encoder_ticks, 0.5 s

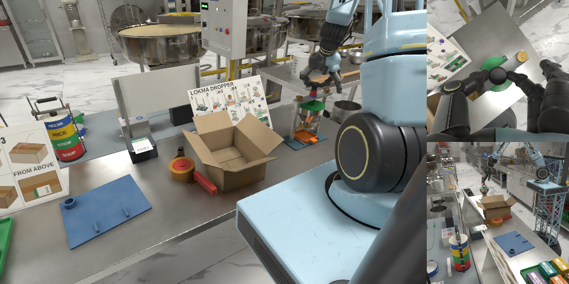R joints 28 25 -13 116 23 12 69, 601 -448 1096, 36 -31 -88, -64 -77 1, 33, tips 0 -29 175, 30 94 176, 0 27 177, -30 97 176. Torso joints 588. Camera -86 406 1470, 74 -37 -56, -46 -89 -3
2371,2327,1897,3372,2313,2186,2830,33,0,-29,175,30,94,176,0,27,177,-30,97,176,588

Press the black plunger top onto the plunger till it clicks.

2376,2330,1903,3373,2316,2180,2826,18,0,-9,168,30,95,176,0,-5,164,-30,94,176,588
